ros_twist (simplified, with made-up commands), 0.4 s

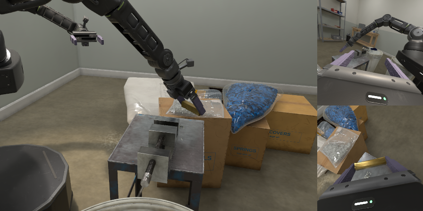R 698 -427 603, 62 0 -79, 0 -100 0, 104. L 482 67 793, -18 -98 -7, -98 18 2, 110. Camera 73 -1066 980, 54 74 -40, 82 -58 3

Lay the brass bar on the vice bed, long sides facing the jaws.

right_twist: {linear: {x: -0.144, y: -0.038, z: 0.054}, angular: {x: -0.02, y: 0.00, z: 0.68}}
right_gripper: {position: 0.077}
left_twist: {linear: {x: -0.001, y: -0.001, z: 0.000}, angular: {x: 0.00, y: 0.00, z: 0.00}}
left_gripper: {position: 0.110}
